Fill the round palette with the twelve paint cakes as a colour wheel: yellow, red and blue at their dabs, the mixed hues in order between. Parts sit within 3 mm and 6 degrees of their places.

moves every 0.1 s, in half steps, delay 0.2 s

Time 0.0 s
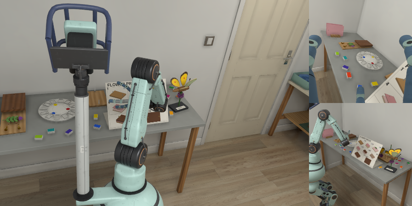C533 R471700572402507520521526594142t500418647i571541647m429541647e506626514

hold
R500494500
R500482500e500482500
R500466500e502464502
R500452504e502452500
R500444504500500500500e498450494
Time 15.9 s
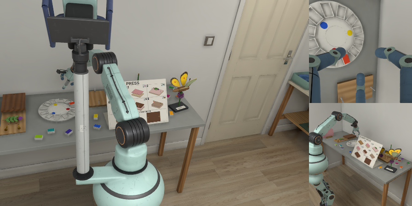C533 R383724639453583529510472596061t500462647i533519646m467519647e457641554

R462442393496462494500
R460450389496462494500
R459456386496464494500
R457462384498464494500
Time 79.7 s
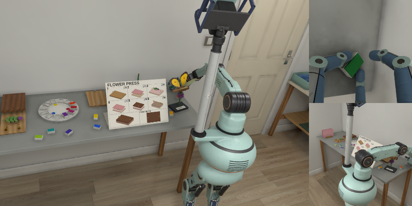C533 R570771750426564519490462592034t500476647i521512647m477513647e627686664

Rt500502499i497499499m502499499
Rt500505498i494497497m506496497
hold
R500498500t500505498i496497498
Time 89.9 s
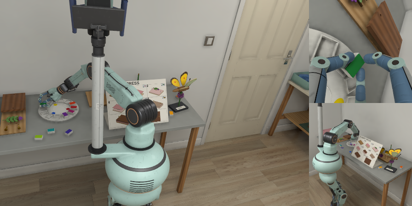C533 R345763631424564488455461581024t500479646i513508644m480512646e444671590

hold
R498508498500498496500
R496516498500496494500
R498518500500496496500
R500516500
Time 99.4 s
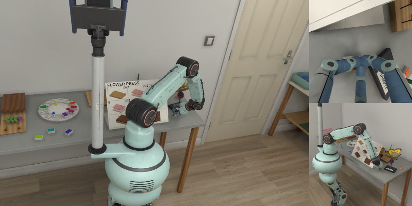C533 R572770649453573550538466586000t500493644i506504646m493505645e566651587

R521504482500500500500
R519504483
R515504487
R509504493
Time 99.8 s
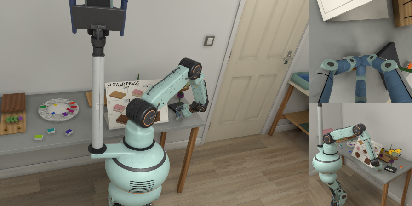C533 R576770645453573550538466586000t500493644i506504646m493505645e568651585

R504500496
R502494498
R500482500t500501500
R500472500t500498502i502501501m498501502
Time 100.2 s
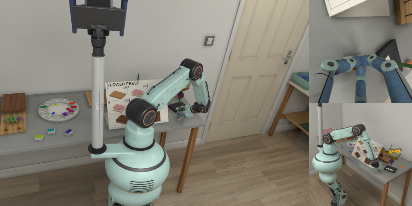C533 R578770643453573550538466586000t500493644i506504646m493505645e569651584

R500478500
hold
Ri501501500
Rt500498500i502502500m499501500
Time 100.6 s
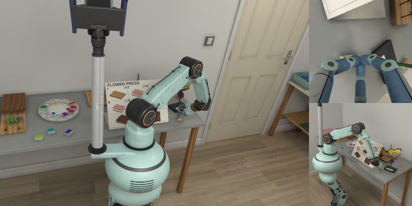C533 R578766643453573550538466586003t500490646i508504646m491505646e568648583

R500496500t500486500i512507500m488507500
R500492500t500480500i518510500m483510500
R498486498500508500500
R498480498498520500500
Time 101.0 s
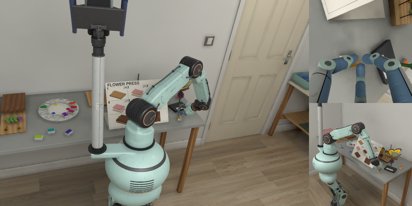C533 R578765643453573550538466586017t500482647i513508646m486508647e568648583

R496482500498534498500
R492488499498544498500
R492494499496550498500
R492498499496552500500
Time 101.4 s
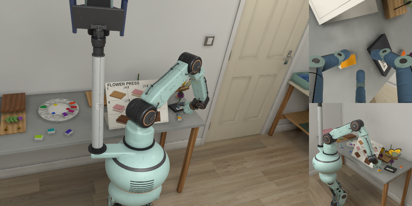C533 R578761644464574557553466578044t500470647i526515646m474515647e565642581

R492504497496548500500
R492508499496540500500
R494510500498530500500
R496512500498518500500
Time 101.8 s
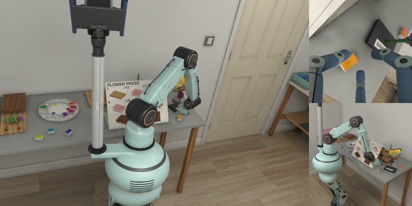C533 R577762643487576564577468555045t500470647i526515646m474515647e558635582

R500508498
R500504500500502500500
hold
hold
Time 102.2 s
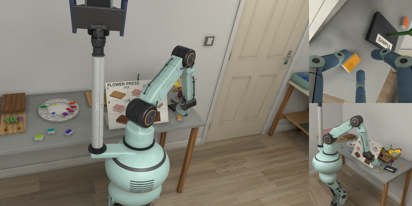C533 R577763643494577564583468546045t500470647i526515646m474515647e555634583

R504506502
R508514507
R509526509500498500500
R511532509
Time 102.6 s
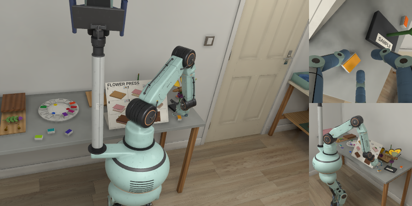C533 R577764644494577564583468546045t500470647i526515646m474515647e556635584

R508530507
R502520502
R500510500500500498500
hold
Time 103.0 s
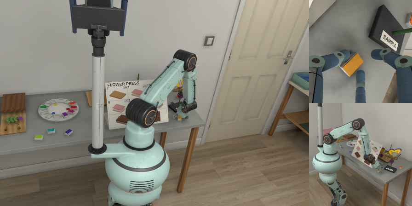C533 R579771645493577564583468546045t500470647i526515646m474515647e559641586

hold
Rt500506500i495497500m505497500
Ri491495500
Rt500506500i496498500m505497500
Rt500506500i496498500m505497500
